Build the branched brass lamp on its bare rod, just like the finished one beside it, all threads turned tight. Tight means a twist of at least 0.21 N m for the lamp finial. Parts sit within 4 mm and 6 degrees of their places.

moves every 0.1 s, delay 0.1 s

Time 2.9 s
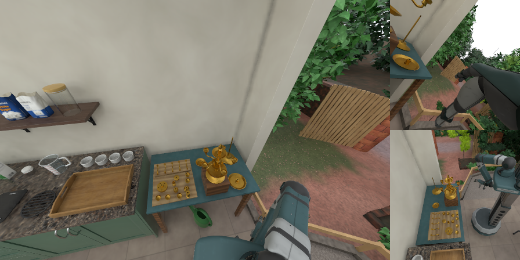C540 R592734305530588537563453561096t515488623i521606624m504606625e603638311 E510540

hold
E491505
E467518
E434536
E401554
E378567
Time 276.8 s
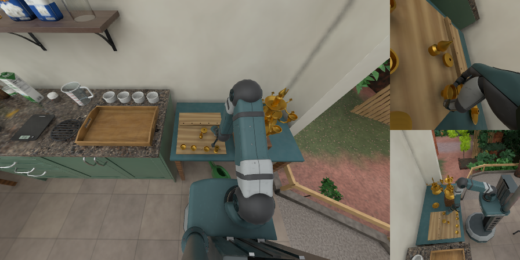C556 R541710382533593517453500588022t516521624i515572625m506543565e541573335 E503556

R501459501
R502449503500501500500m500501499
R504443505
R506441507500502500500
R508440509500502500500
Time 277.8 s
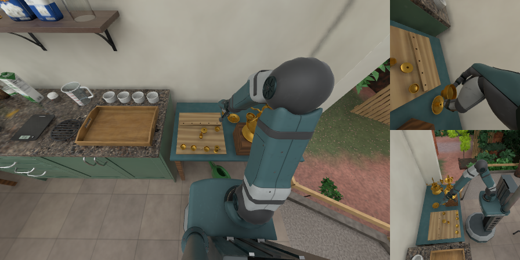C556 R549649390534593516459500591023t516521624i515572625m506544563e544536295 E503556

R522445515500504500500
R526447516500505500500
R530450517500506500500
R536454517500507500500
R543459516500508500500
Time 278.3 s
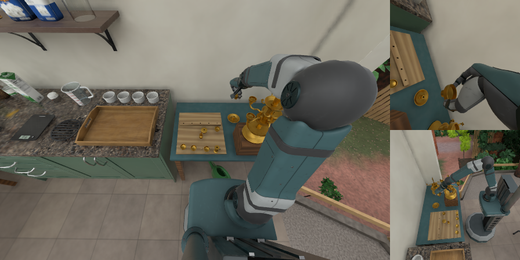C556 R564621399535593512469500595023t516521624i515572625m506544563e547533287 E503556

R549466516500509500500
R554475515500509500500
R558484513499510500500
R561492510500510500500
R562499507500510499500
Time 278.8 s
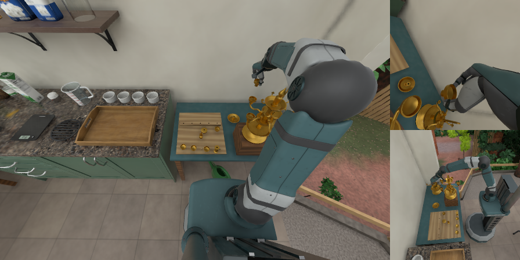C556 R589609405536593505484501599023t516521624i515572625m506544563e552535292 E503556

R562506504500510499500
R562513502500510499500
R561517502500509499500
R559521501500509499500
R558524499501509500500
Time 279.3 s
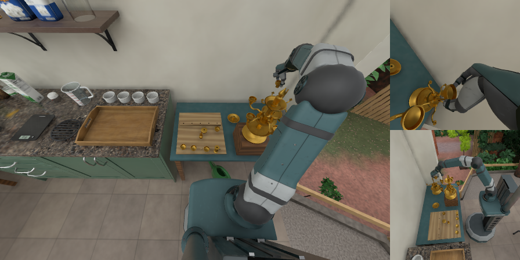C556 R622614407536593498502502600023t516521624i515572625m506544563e564543302 E503556

R557527499501508499500
R556529498500507499500
R554532498500507499500
R551534498501507499500
R549537498501506499500
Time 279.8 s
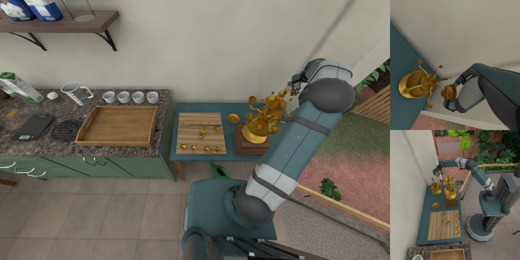C556 R651630406536593493517501599023t516521624i515572625m506544563e579556311 E503556

R546540499501505499500
R541544499501504499500
R532543499501503499500
R521539499500502499500
R511531500
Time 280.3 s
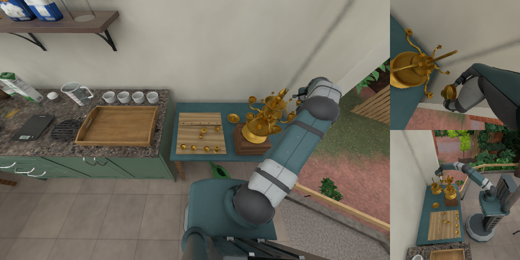C556 R673654405535593490526501597023t516521624i515572625m506544563e594579318 E503556

R504521500
R501511500
R500504500
R499501500
hold
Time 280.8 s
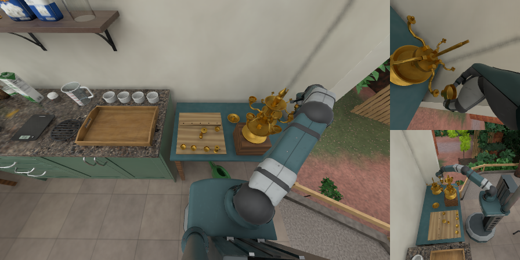C556 R675660406536593490526501597023t516521624i515572625m506544563e596582319 E503556

hold
hold
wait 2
R500504500501501500500
R500509500
R500512500
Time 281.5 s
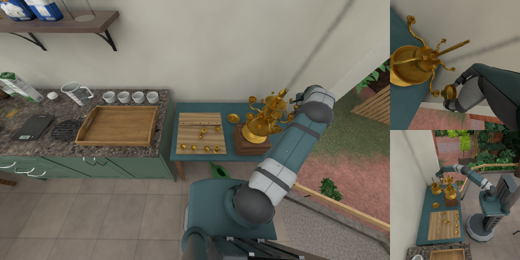C556 R675662406536593490527500596023t516521624i515572625m506544563e596583319 E503556

R500512500
R500509500
R500507500
R500504500
hold
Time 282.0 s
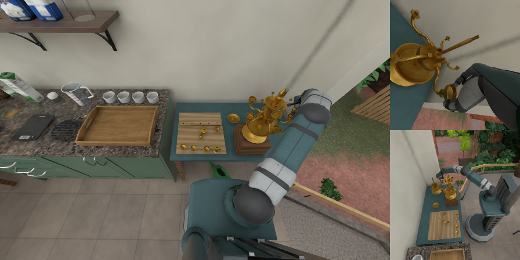C556 R675667406536593490527500596023t516521624i515572625m506544563e597585320 E503556

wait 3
R500500500t500508499i501492499
Rt500503500i500497500
Rt500499500i500501500
Rt500497500i500503500
Rt500495500i500505500
Rt500491500i500509500m500499505
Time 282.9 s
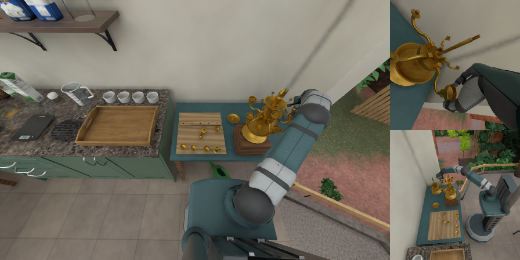C556 R675667406536593490527500596026t515518624i515575626m506544563e597585320 E503556

Rt500494500i500507500m500500506
Rt500497500m500500506
Ri500501500m500500506
Rm500499505
Rm500500504
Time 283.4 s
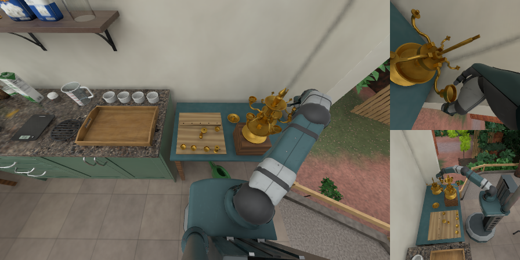C556 R675667406536593490527500596036t515512624i515582626m506544571e597585320 E503556

hold
hold
R497495501501500500500
R495487501
R491476502500499500500
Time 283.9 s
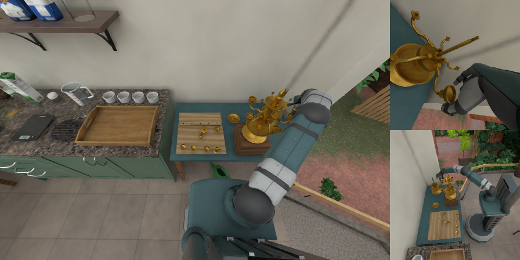C556 R674664406536593491527499596036t515512624i515582626m506544574e596583320 E503556

R486466503500498500500
R481455504500498500500
R476448503499498501500
R472445503499497502500
R468446503499497502500
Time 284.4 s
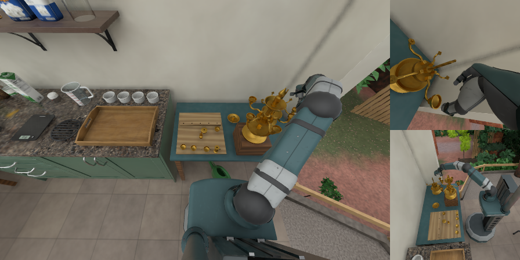C556 R664643408536593492523499597036t515512624i515582626m506544574e590571317 E503556

R463449503499497503500
R457454503500497503500
R451461503500496503500
R445469504499496504500
R441477504499495504500
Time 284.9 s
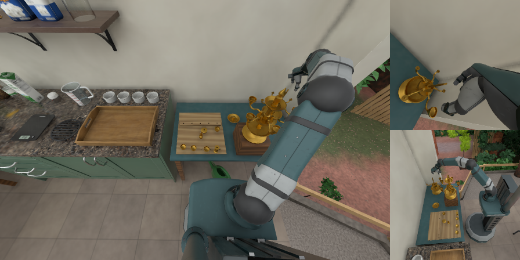C556 R638616410531595494516501599036t515512624i515582626m506544574e574552310 E503556

R439484503499494503500
R437489502499494503500
R435495502499494504500
R435500501498493504500
R436504500497493504500
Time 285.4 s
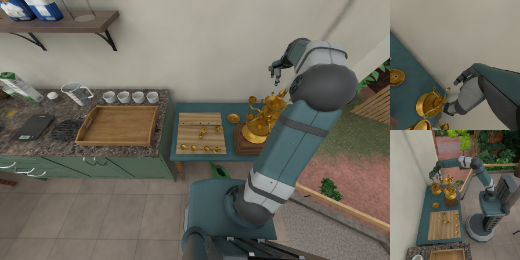C556 R608611410527596496505503600036t515512624i515582626m506544574e563543304 E503556

R436509498496493504500
R437514497496493504500
R439520495496493504500
R441527494496493503500
R446535493497494503500
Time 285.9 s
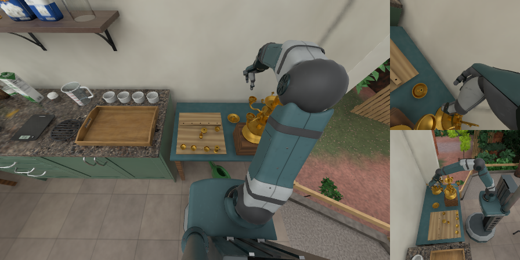C556 R575619408521597493491509599036t515512624i515582626m506544574e553539301 E503556

R452542491498495502500
R460549490500495502500
R466553490501496501500
R473557490502497501500
R479560491503498501500
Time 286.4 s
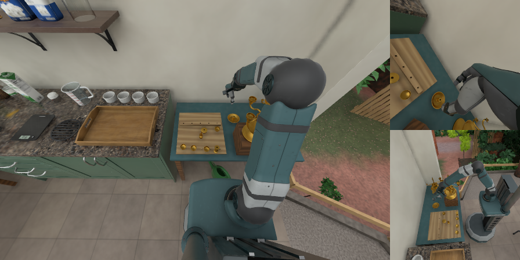C556 R552648403519598494481510598036t515512624i515582626m506544574e546542306 E503556

R483561491504499501500
R486561491504499501500
R490560492503499501500
R492559493503500501500
R494555494503500501500
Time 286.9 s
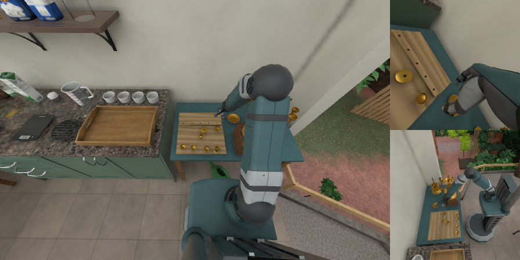C556 R545681399517598500479503598036t515512624i515582626m506544574e545555322 E503556

R496551494503500500500
R498546496
R499539498501500500500
R499528499501500500500
R500517500
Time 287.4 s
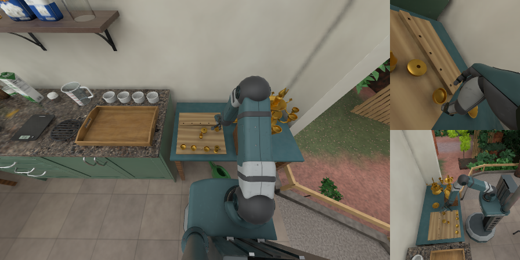C556 R544703397517599503479500598036t515512624i515582626m506544574e544568332 E503556

R500508500
hold
hold
hold
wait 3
R500505499t500502500i500498500
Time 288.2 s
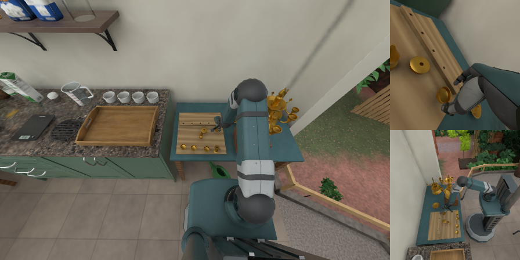C556 R544706397517598504479500598036t515512624i515582626m506544574e544572334 E503556

R500511499t500507500i500494500m500500498
R500514500t500502500i500499500m500499500
R500513500t500499500
R500508499i500502500m500500501
hold
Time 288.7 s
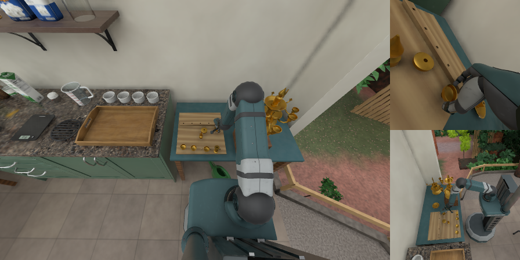C556 R544712397517598504479500598032t515514624i515580626m506543574e544576337 E503556

R500500500
hold
Rt500506500i500495500
hold
Ri500495500
Rt500504500i500494500
Rt500504500i500494500
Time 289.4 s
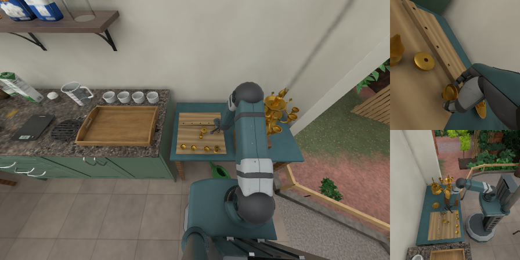C556 R544712397517598504479500598027t515518625i515576626m506544574e544577337 E503556

Rt499500500i500498500
Rt500504499i501495499m500500499
Rt500509498i501491498m500500497
Rt501511498i501489498
Ri501490498m500500497
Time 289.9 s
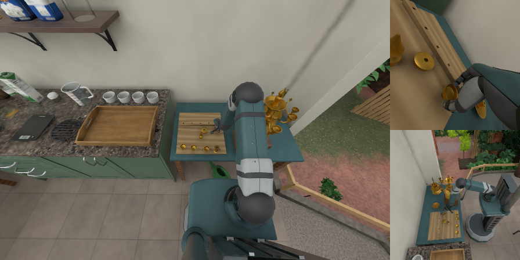C556 R544712397517598504479500598024t515519624i515573626m506544573e544577337 E503556

Rt501511498i501489498m500500497
Rm500500497
Rm500500497
R500499500
R500495500m500500497
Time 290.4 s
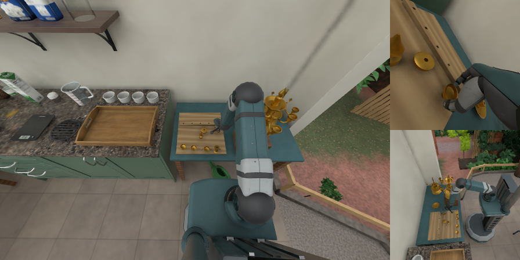C556 R544712397517598504479500598023t516520624i515573626m506544568e544577337 E503556

R499489499
R497480498500499500500m500500497
R495471495
R490462489500498500500
R485457482500496500500m500501498
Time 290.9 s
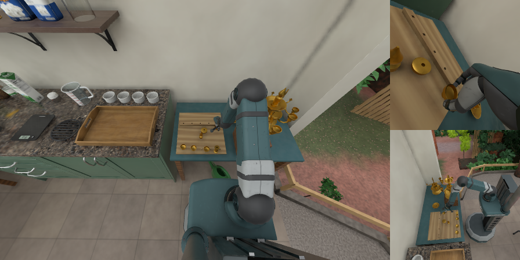C556 R543704396517598504478500598023t516520624i515573626m506544564e544570333 E503556

R482453477500496500500
R482452474500496500500
R483452473499496500500
R483452473499496500500
R483451473499496500500
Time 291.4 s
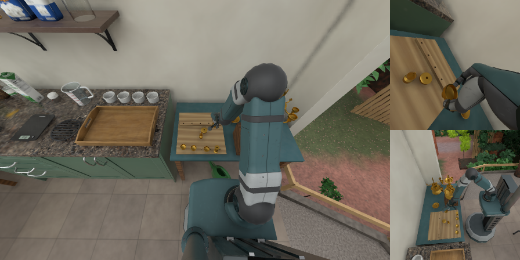C556 R533676382517598506470499596024t516520624i515573626m506545562e539544309 E503556

R483451473500495500500
R483452473500495500500
R484455475499496500500
R486462479499496500500
R489470484499497500500
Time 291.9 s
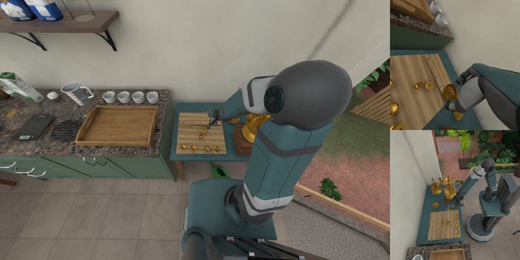C556 R525653370516598507463499593024t516520624i515573626m506545562e539532285 E503556

R492479489499498500500
R494487493
R497494497500499500500
hold
hold
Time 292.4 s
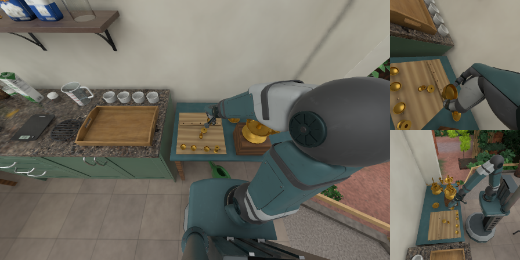C556 R522643364516598507459500591024t516520624i515573626m506545562e541529273 E503556

hold
B497500494
B491500484
B485500472
B480501461
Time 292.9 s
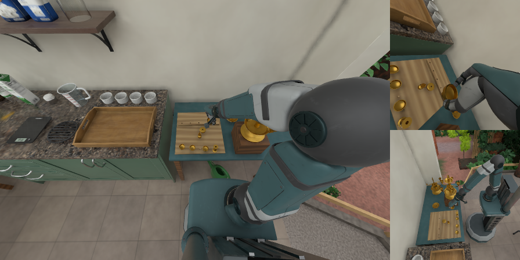C556 R522643364516598507459500591024t516520624i515573626m506545562e541529273 E503556

B475501451
R501500500 B470502443
B465502436
B462502430
R500499500 B460503426
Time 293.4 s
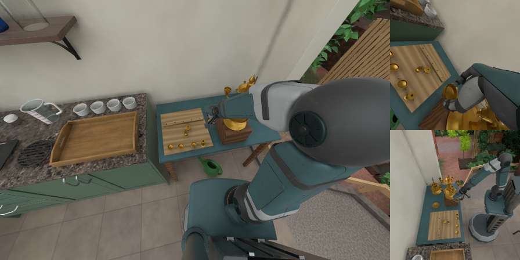C556 R522643364516598507459500591024t516520624i515573626m506545562e540529275 E503556

B459503422
B459503423
B459503424
B461503426
Rt499511499i501488498 B463503431
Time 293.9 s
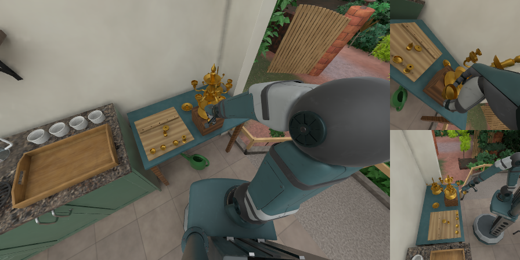C556 R522642364516598507459500591024t516520624i515573626m506545562e541529273 E503556

B466502437
B470502445
R500500500 B475502452
B480501462
B485501474
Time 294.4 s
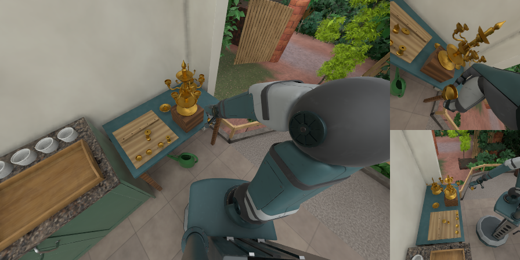C556 R522643364516598508459500591024t515519625i515572626m506545562e541529273 E503556

R499500500 B491501484
B497501492
B503501492
B509501483
B513500470
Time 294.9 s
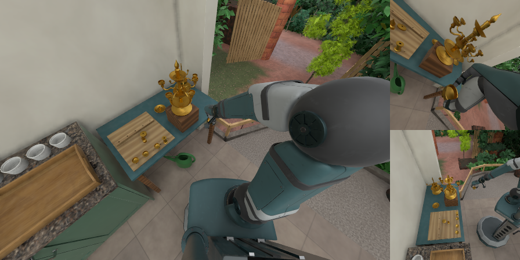C556 R522642364516598508459500591024t515519625i515572626m506545562e541529273 E503556

B517500458
R501500501 B521500449
B526499440
B529499431
R501500501 B531498426
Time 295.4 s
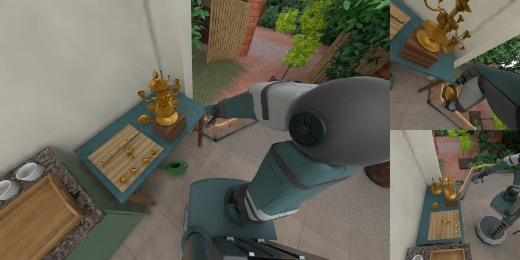C556 R522643364516598507459500591024t515519625i515572626m506545562e541529273 E503556

B533498421
B535497417
R501500500 B536497416
B536497417
B536497419
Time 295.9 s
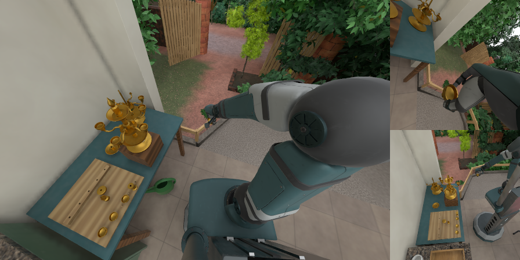C556 R522643364516598507459500591024t515519625i515572626m506545562e541529272 E503556

B535497421
B532497426
B529497433
Rt501511498 B526498441
B523498451
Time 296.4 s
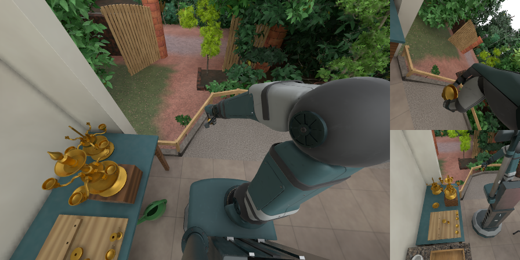C556 R522643364516598507459500591024t515519625i515572626m506545562e540529271 E503556

R500500500 B519498460
B515499470
R500499499 B509499481
R499499499 B504499491
B502499500
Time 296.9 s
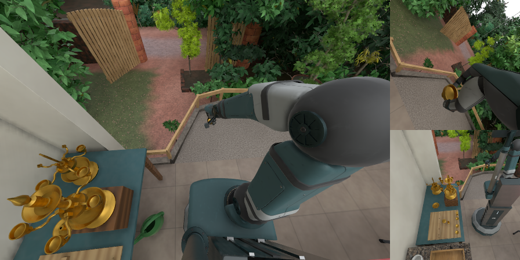C556 R522643364516598507459500591024t515520625i515572626m506545562e541529272 E503556

B504499508
R500500500 B507499517
B510499525
B513499533
B517500540
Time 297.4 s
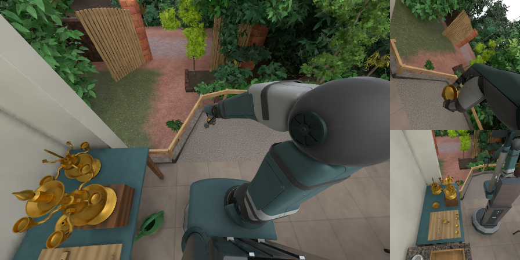C556 R521643364516598507459500591024t515520625i515572626m506545562e541529272 E503556

B520500548
R499500501 B523500554
R499500500 B525501560
B527501568
B529501573
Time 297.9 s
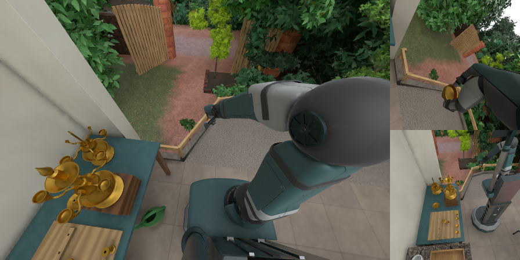C556 R521643364516598507459500591024t515520625i515572626m506545562e541529273 E503556

B532502577
R499500500 B533502581
B534503584
B536503587
B537503587
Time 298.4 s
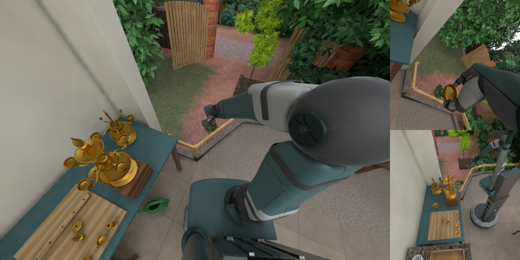C556 R521643364516598507459500591024t515520625i515572626m506545562e541529271 E503556

R500500501500500500500 B537503587
B537504588
B536504587
B536504584
B535504580
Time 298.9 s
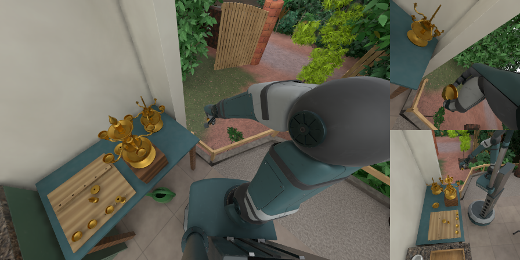C556 R521643364516598507459500591024t515520625i515572626m506545562e541529273 E503556

B535503577
B533503572
B531503569
B529503565
B526503558
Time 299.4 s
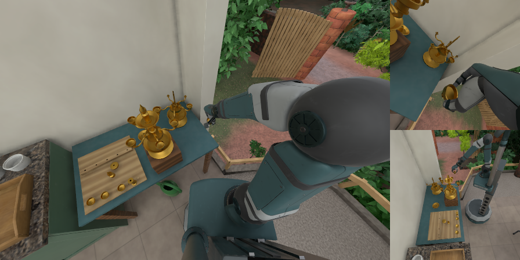C556 R521643364516598507459500591024t515520625i515572626m506545562e541529273 E503556

B524502552
B521502546
B519502541
R501500499 B516502535
B512502527
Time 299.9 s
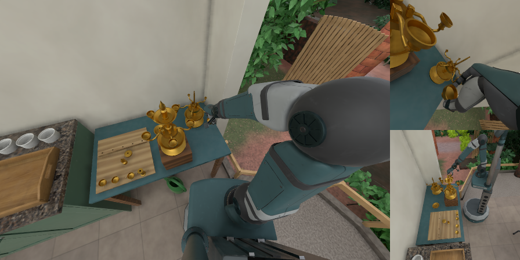C556 R521643364516598507459500591024t515520625i515572626m506545562e541529272 E503556

B509501520
B506501514
R500499500 B503501508
hold
hold
